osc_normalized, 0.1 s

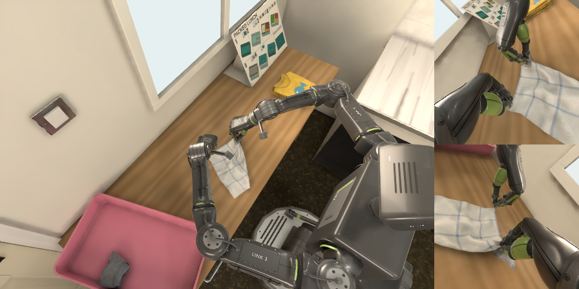R 541 -107 60, 1 1 -100, 84 55 2, 0, tips 14 40 125, 22 49 125, 6 49 126, -13 47 122, -28 49 109. L 585 16 64, -1 -3 -100, -44 90 -2, 0, tips 15 -42 124, 21 -52 126, 4 -50 125, -13 -51 122, -27 -52 109. Base. Camera 275 387 980, 30 -39 -87, -80 -60 -1

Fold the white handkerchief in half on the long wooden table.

[0.000, 0.000, 0.000, 0.000, 0.000, 0.000, 0.99, 0.000, 0.000, 0.000, 0.000, 0.000, 0.000, 0.000, 0.000, 0.000, 0.000, 0.000, 0.000, 0.000, 0.000, 0.000, 0.000, 0.000, 0.000, 0.000, 0.000, 0.000, 1.00, -0.004, 0.012, 0.005, 0.003, -0.010, 0.005, 0.000, 0.000, 0.000, 0.000, 0.000, 0.000, 0.000, 0.000, 0.000, 0.000, 0.000, 0.000]
